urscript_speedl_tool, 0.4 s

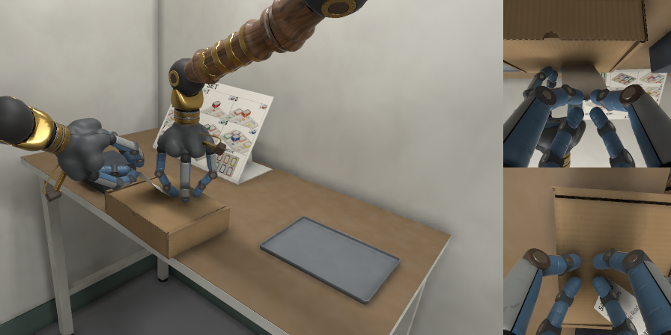R -127 436 863, 1 100 1, -99 1 -12, 32, tips 0 -26 179, 26 -1 179, 0 25 179, -26 0 178. L -251 363 821, 53 52 66, -79 59 17, 21, tips 0 20 179, 20 0 179, 0 -20 179, -20 -1 179. Base. Camera 1319, 3 38 92, 100 -9 0

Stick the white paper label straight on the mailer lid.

speedl(in_tool([-0.010, -0.017, 0.003, 0.00, 0.00, 0.00]), a=5) # right
rq_move(210) # right
set_thumb([0.000, 0.000, 0.000]) # right
set_index([0.000, 0.000, 0.000]) # right
set_middle([0.000, 0.000, 0.000]) # right
set_ring([0.000, 0.000, 0.000]) # right
speedl(in_tool([0.001, -0.019, 0.019, 0.00, 0.00, 0.00]), a=5) # left
rq_move(227) # left
set_thumb([0.000, 0.000, 0.000]) # left
set_index([0.000, 0.000, 0.000]) # left
set_middle([0.000, 0.000, 0.000]) # left
set_ring([0.000, 0.000, 0.000]) # left
set_base([0.000, 0.000, 0.000])
